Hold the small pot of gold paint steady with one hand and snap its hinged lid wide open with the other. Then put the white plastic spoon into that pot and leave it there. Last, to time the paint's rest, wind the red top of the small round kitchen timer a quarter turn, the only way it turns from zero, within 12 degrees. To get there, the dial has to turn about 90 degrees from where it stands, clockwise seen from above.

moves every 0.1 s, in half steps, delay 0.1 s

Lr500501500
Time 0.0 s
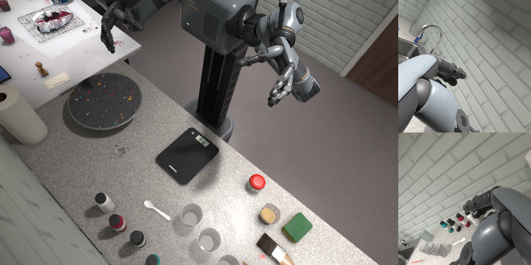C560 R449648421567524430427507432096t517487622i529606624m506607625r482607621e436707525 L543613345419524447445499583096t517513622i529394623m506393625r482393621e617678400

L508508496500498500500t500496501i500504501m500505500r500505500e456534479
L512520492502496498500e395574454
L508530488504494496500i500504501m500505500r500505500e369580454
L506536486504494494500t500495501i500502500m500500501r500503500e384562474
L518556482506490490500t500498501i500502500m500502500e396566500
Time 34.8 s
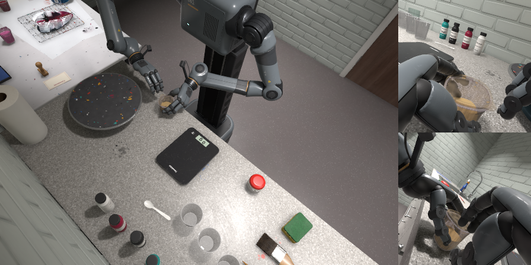C560 R472720427535581453548442434036t517520623i526573625m506573624r485574621e413637521 L481728410418552477485519597053t516486623i528409626m506423625r486457556e604716431

Li502507500
Li502506500
Rt500506500i501508500m500508500r499509500 Li502506500
Rt499513500i501512501m500512502r499512501 Li503504501
Rt502525494i501512501m500512502r499512501 Li503504501
Rt503527491i501512500m500512501r499512500 Li503504501
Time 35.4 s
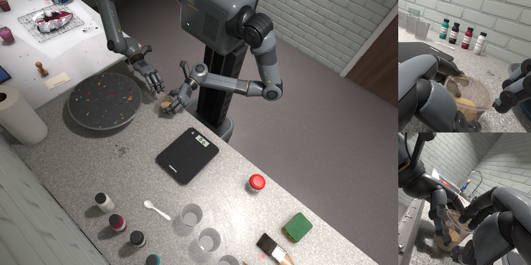C560 R472720427535581453548442434037t516528623i527581625m506582626r484583622e413637521 L481728410418552477485519597053t517486624i527410625m506423625r486457556e604716431

Rt505526489i501510499m500510499r499512499 Li503506501
Rt504520490i501508499m500509499r499512499 Li503506501
Rt504517492i500505500m500509499 Li503506501
Rt503514493 Li503506500
Ri500502500 Li503506500
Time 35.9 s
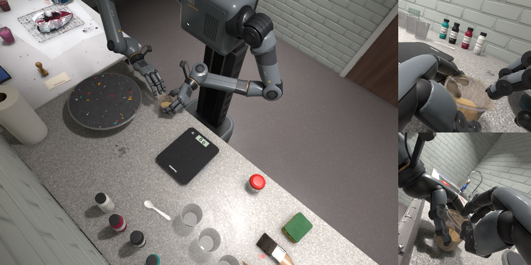C560 R472720427535581453548442434016t522563610i528594625m506597625r483598621e413637521 L481728410418552477485519597053t517486624i528410626m506423625r486457556e604716431

Ri500503500 Li503505500
Ri500503500 Li503504501
Ri500503500 Li503504501
Li503504501
Rt499496504m500508500r500505500 Li503505501
Ri501512496m500512498r499512497 Li503505501
Rt499496503m500512498r499512497 Li503506501
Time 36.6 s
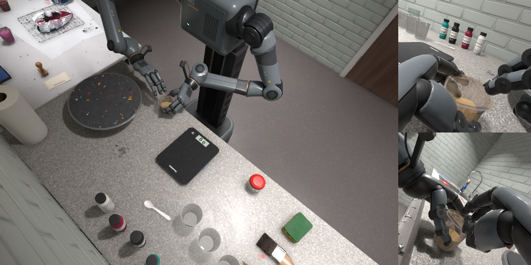C560 R472720427535581453548442434016t523568608i528599625m506603625r483601621e413637521 L481728410418552477485519597053t517486624i528410625m506423625r486457556e604716431

Ri501512496m500512497r499512496 Li503506501
Ri501511495m500511497r499510496 Li503506501
Ri501511494m500510497r499509497 Li503506500
Ri501510494m500507498r499507497 Li503506500
Ri501506497m500505499r500505498 Li503505500
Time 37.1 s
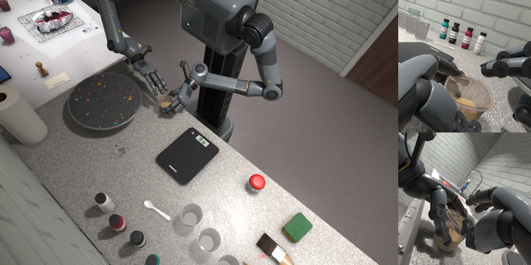C560 R472720427535581453548442434038t523565610i530618617m506621621r481619616e413637521 L481728410418552477485519597053t517486624i527411625m506423625r486457556e604716431

Ri500501500m500504499r500505498 Li503504501
Ri500501500m500504499 Li503504501
Ri500501499m500504499 Li503504501
Li503505501
Li503505501
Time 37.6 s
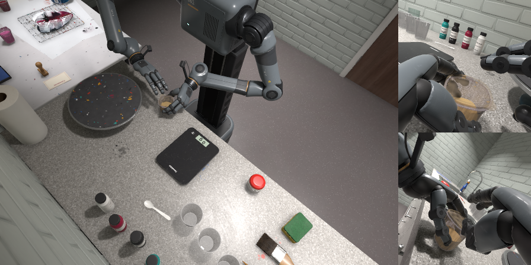C560 R472720427535581453548442434043t523565610i531623615m506627619r480625613e413637521 L481728410418552477485519597053t517486624i528410625m506423625r486457556e604716431

Li503506501
R498510496502500502500 Li503506501
R498522492504500504500i500500501 Li503506500
R498528490506500504500 Li503506500
R498526490 Li503505500
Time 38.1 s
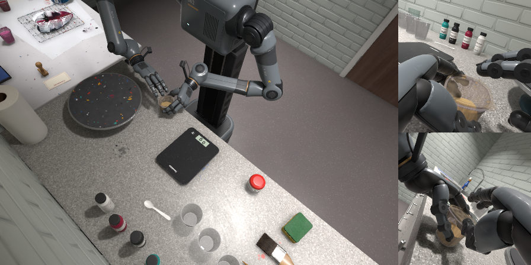C560 R471723426533583455549444433044t523565610i531624614m506628619r480625613e413637519 L481728410418552477485519597053t517486624i527410625m506423625r486457556e604716431

R498516494504500502500 Li503504501
Li503503501
Li503504501
Ri500501500 Li503505501
R500500498 Li503506501m499517495
R502504492 Li503506501
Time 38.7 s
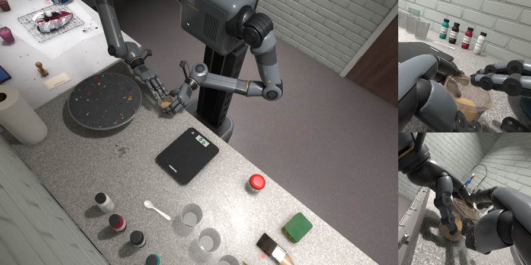C560 R471726425532584457549446432044t523565610i531624614m506628619r480625613e413639516 L481728410418552477485519597053t517486624i528410625m506423625r486457556e604716431

R506510486 Li503506501
R510508482 Li503505500m499517495
R510504480 Lt499476495i503506500m499517495
R508500484 Li503505500m499517495
R508500488 Li503504501m499517495
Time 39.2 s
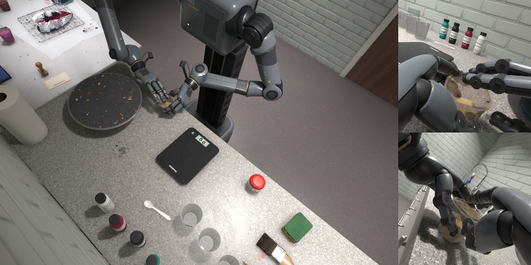C560 R473727421532584457549446432044t523565610i531622615m506628619r480625613e413641513 L481728410418552477485519597052t517486624i527411625m506423624r486457556e604716431

R504496492 L500508500i503504501m499517495
R502492496t501500500 Li503504501m499517495
Li503506501m499517495
R500494500t501502499 Li503506501m499517495
Rt501504499 Li503506501m499517495
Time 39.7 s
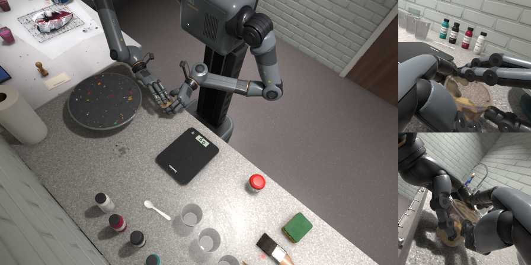C560 R474727420532584457549446432046t523563611i531622615m506628619r480625613e413641511 L481728410418552477485518597053t517486623i528409625m506423624r486457556e604716431

Rt500505498 Lt499476496i504506501m499517495
Rt500507497 Li504506501m499517495
Rt500508495 Li504506501m499517495
Rt501508493 Li504506501
Rt503514485 Li504507501
